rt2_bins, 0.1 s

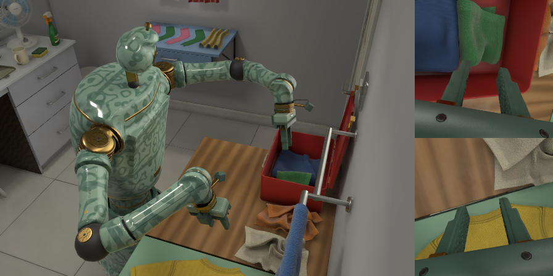R 511 -275 151, 21 25 -95, 98 -6 20, 39. L 639 116 180, 21 -34 -92, -14 -94 31, 35. Base. Camera 752 -948 1026, -29 74 -61, 94 34 -4

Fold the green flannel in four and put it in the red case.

0 128 128 128 128 128 128 164 132 130 126 122 130 138 175 128 128 128
